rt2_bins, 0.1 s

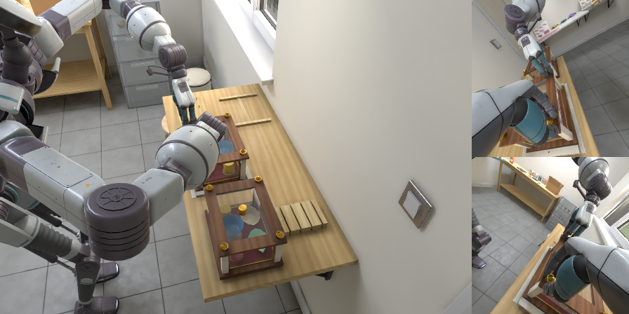R 581 -119 165, 0 -1 -100, -8 100 -1, 14, tips 20 40 153, 34 72 155, 9 76 155. L 577 114 166, 0 0 -100, -27 96 0, 15, tips 23 -40 153, 34 -74 154, 9 -76 154. Base. Camera 473 -1040 1067, 19 69 -70, 97 -25 1

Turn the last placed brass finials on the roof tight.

0 128 127 128 128 128 107 255 128 128 128 128 128 128 128 128 128 128 128 128 128 127 106 255 128 128 128 128 128 128 128 128 128 128 128 128
